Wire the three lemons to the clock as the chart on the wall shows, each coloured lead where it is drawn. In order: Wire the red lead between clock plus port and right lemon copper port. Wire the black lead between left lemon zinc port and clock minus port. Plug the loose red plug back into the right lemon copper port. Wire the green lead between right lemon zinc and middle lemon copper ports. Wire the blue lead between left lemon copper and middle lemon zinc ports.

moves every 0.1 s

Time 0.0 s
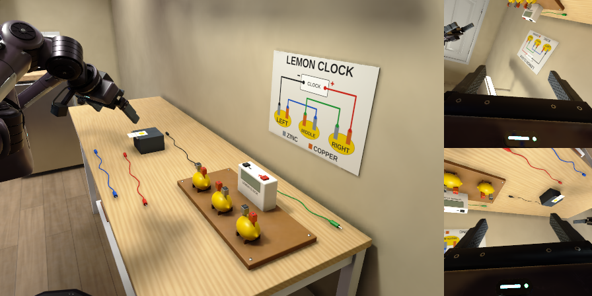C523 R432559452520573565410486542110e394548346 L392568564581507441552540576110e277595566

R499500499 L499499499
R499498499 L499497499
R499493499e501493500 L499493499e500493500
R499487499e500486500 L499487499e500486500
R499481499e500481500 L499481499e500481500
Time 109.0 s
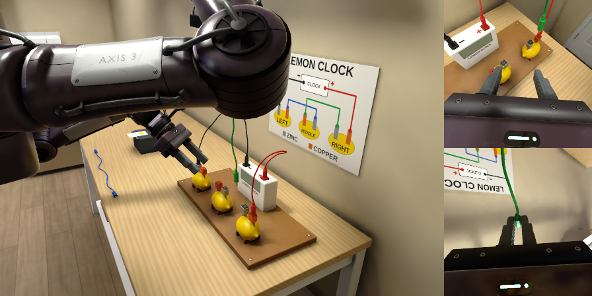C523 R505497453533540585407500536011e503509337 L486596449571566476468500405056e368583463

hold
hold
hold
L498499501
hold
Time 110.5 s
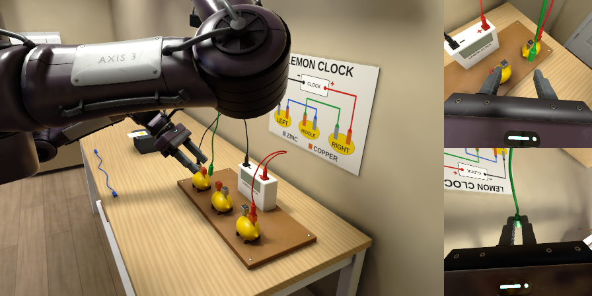C523 R505497454533540585407500536011e503509337 L486595449571566476468500405056e368583463

hold
hold
hold
hold
hold
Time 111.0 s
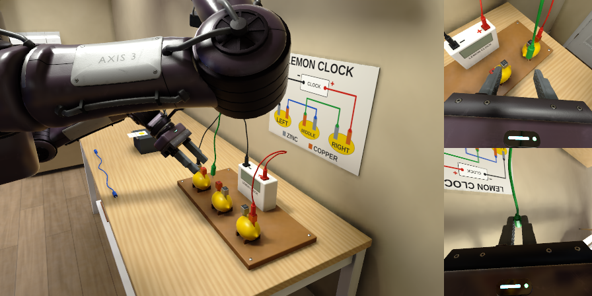C523 R505497454533540585407500536011e503509337 L486595449571566476468500405056e368583463

hold
hold
hold
hold
hold
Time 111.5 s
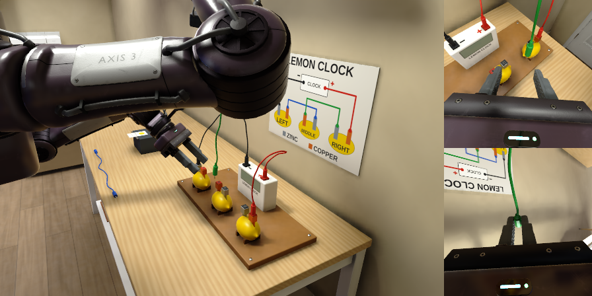C523 R505497454533540585407500536011e503509337 L486595449571566476468500405056e368583463

hold
hold
hold
hold
hold
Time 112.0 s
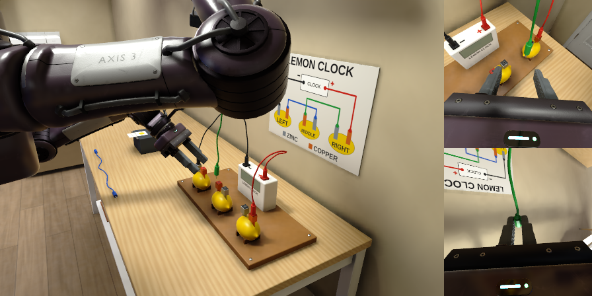C523 R505497454533540585407500536011e503509337 L486595449571566476468500405056e368583463

hold
hold
hold
hold
hold
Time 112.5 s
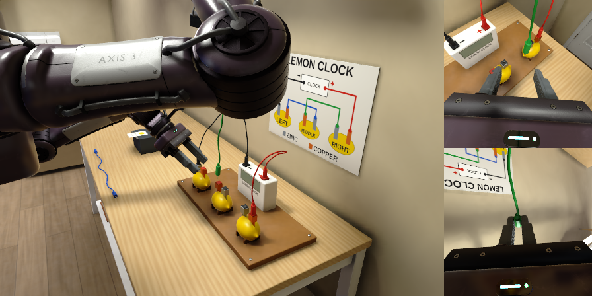C523 R505497454533540585407500536011e503509337 L486595449571566476468500405056e368583463

hold
hold
hold
hold
hold
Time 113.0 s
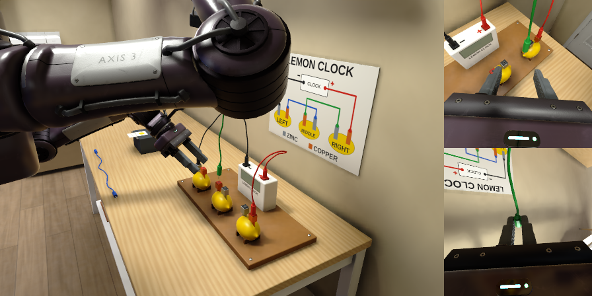C523 R505497454533540585407500536011e503509337 L486595449571566476468500405056e368583463

hold
hold
hold
hold
hold
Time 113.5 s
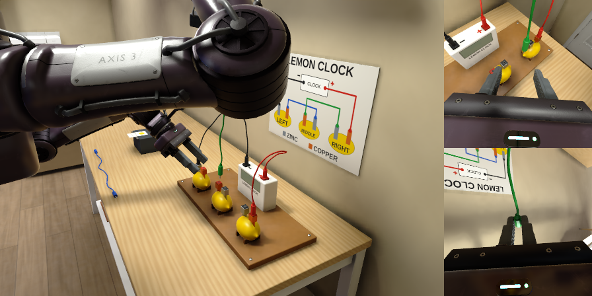C523 R505497454533540585407500536011e503509337 L486595449571566476468500405056e368583463

hold
hold
hold
hold
hold
L507499496501500500495
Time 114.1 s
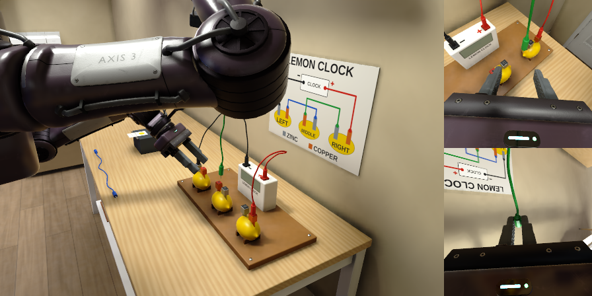C523 R505497454533540585407500536011e503509337 L486595449571566476468500405056e368583463

L515499492502500501500
L518498490502500501500
L518498491502500500500
L517498491503500500500
L516498491
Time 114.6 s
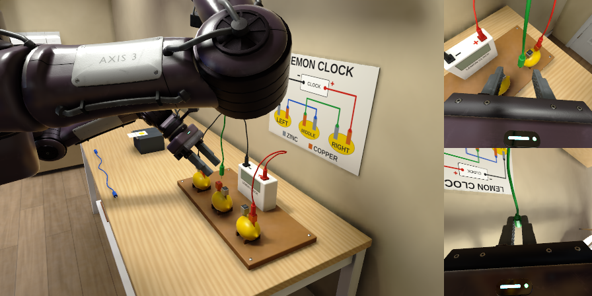C523 R506497453533540585407500536011e503509337 L496595444571567479468503405051e377581462

L513498492502500500500
L510498494
L505498497
L500499499500500500500
hold
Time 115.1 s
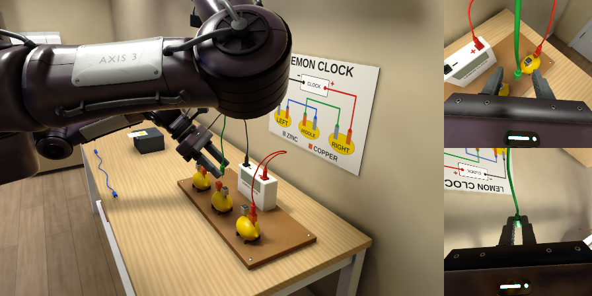C523 R505497453533540585407500536011e503509337 L501595441570568480468505405051e382580461

L498499500500500500460
L498499500500500500460
L499499500500500500460
hold
L498499500500500500462
hold
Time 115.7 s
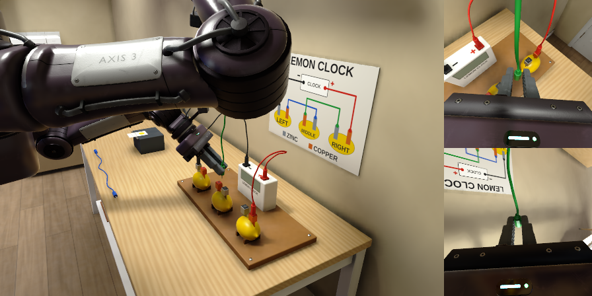C523 R505497453533540585407500536011e503509337 L501595441570568480468505405013e382580461

hold
hold
hold
hold
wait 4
R499512499501503504500 L499497502
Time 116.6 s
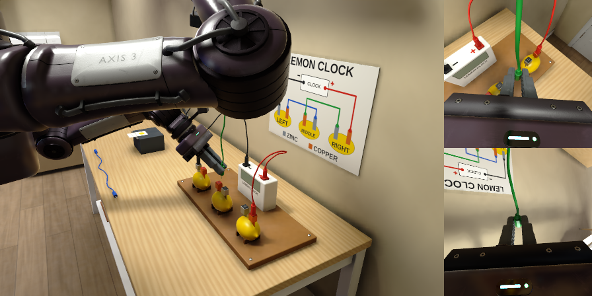C523 R505497453534540585407499537011e503509337 L501595441570568480468505405011e382580461

R501526497503506508500 L499496504500499499500
R504536494506510515500 L498496508499497498500
R505541493508514522500 L497496512498496498500
R503541494511518527500 L496497514498496498500
R501539496512520530500 L496500515498495498500
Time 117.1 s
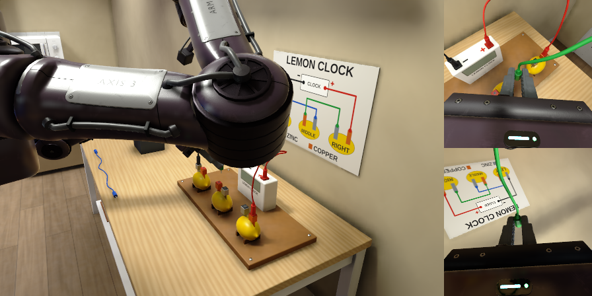C523 R508516451538541583423465553011e502520330 L500593446573566482473504404011e380580462

R498535499513520531500 L496503514498494499500
R496530501514521531500 L495505513499494499500
R494528503515521531500 L496505511499494499500
R493526504515521531500 L496506508499495500500
R492526503515521531500 L496506507499495500500
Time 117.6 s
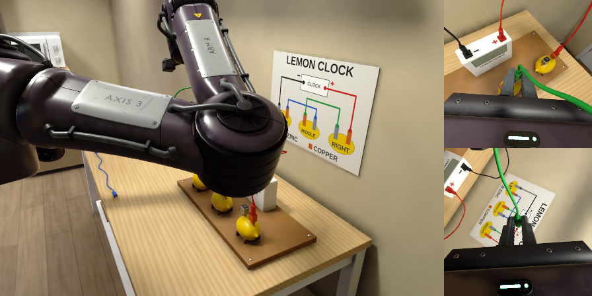C523 R506535452546544577490416554011e501530332 L499597453575565489484501401011e375582462

R492526502516522530500 L496506506499495500500
R492527501516523529500e499517510 L497506505499495501500
R493529499516523529500 L497505504499495501500
R496531497517523528500 L497504504499495501500
R498533494517523528500 L498503504499495501500
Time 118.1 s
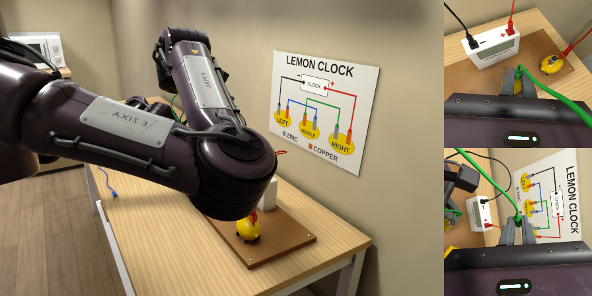C523 R504550452552547571549415520012e499540336 L498600456575566494493499400011e373583461

R500535491518524527500 L499501503500496501500
R502537488518525526500 L499500503500496501500
R505541483518525526500 L499499504500496500500
R507544480518525525500e491506469 L499499505500495500500
R510549476519525523500 L499499505501496500500
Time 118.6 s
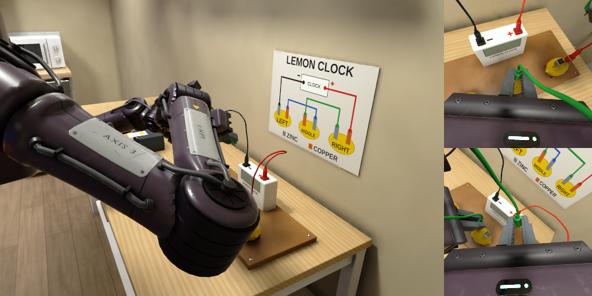C523 R507576443560552561580458457012e493550325 L498600459574567501503499400011e372584461

R513551474519525522500 L500499505501496500500
R515548474516523518500 L501501505501497500500
R513542478513519514500 L501503505501498500500
R510535483510514510500 L500505505500498500500
R506527488507510507500 L499507503
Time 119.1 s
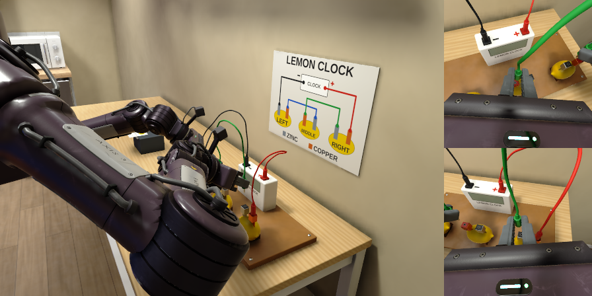C523 R514598431565555552566493425012e489550315 L499602461574567505507500400011e372583462

R503519493505506504500 L498508501
R500512497503503502500 L498507500
R499506499 L499503500
hold
hold
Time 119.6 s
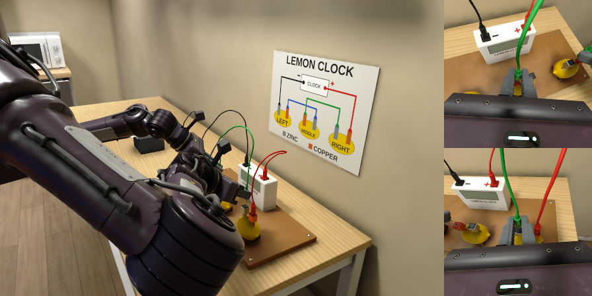C523 R515605429565556551562500421012e488551314 L499605461574567505507500400011e371583462

hold
hold
hold
R497499502
hold
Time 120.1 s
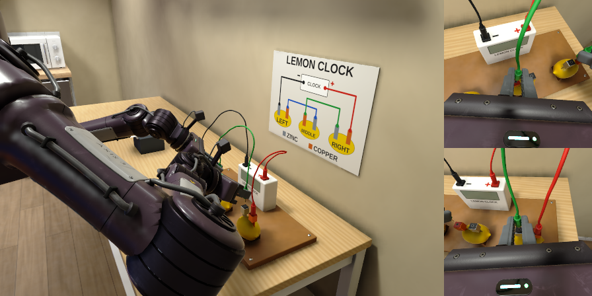C523 R515605430565556551562500421012e488551315 L499605461574567505507500400011e371583462

hold
hold
hold
R498502499500500501500 L498504501500499498500
R498505499 L497508501500499497500
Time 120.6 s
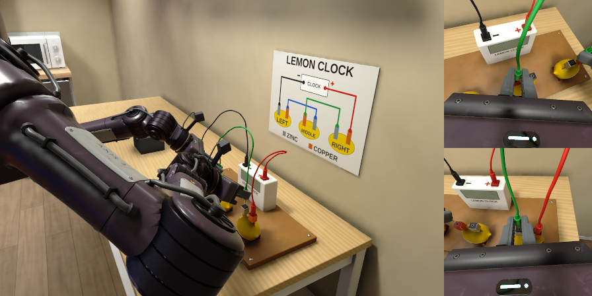C523 R515606429565556551562500421012e488551315 L499606461575566506508499400011e371583462

R498506499e502500503 L497508501
R498506500 L498506501
R499506501 L499506500
R498507501 L499507499
R498507499 L498508500
